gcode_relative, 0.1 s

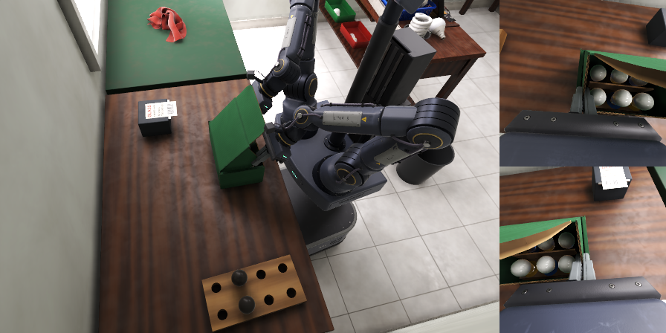R 331 -134 122, 63 -10 -77, -18 -98 -1, 2. L 363 70 122, 63 -10 -77, -14 -99 1, 2. Camera 636 579 944, -25 -50 -83, -92 38 5

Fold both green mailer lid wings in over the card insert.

T1 G91 G1 X-0.3 Y0.1 Z-0.1 A0.0 B0.0 C0.0 S0.3
T2 G91 G1 X0.0 Y0.0 Z0.0 A0.0 B0.0 C0.0 S15.1
